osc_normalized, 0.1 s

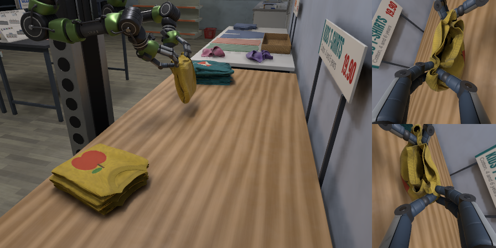R 369 -76 223, 70 48 -52, 66 -19 72, 0, tips 0 -3 143, 12 10 146, -12 10 146. L 371 54 224, 70 -49 -52, -67 -18 -72, 1, tips 0 9 143, 12 -8 147, -12 -10 146. Base. Camera 735 -1097 504, -26 85 -45, 95 30 0

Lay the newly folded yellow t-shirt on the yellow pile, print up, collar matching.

[0.009, 0.000, 0.001, 0.000, 0.000, 0.000, 0.99, 0.000, 0.000, 0.000, 0.000, 0.000, 0.000, 0.000, 0.000, 0.000, 0.006, 0.003, 0.004, -0.003, 0.001, 0.008, 1.00, 0.000, 0.009, 0.004, 0.000, 0.000, 0.000, 0.000, 0.000, 0.000, 0.000, 0.000, 0.000]
